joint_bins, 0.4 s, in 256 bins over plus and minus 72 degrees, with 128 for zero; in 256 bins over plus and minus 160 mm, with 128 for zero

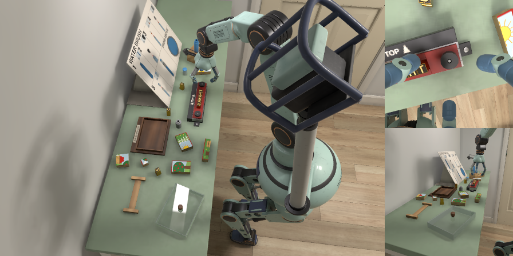R joints 33 12 112 9 42 86, 370 -243 94, 9 -5 -100, -57 -82 -1, 70, tips 0 -44 146, 37 22 146, -37 22 146. Torso joints 187. Base. Camera 90 792 1243, 17 -54 -82, -95 -30 0

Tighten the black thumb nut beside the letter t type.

130 105 144 133 110 123 126 128 128 128 128 128 128 128 128 128 128 128 128 128
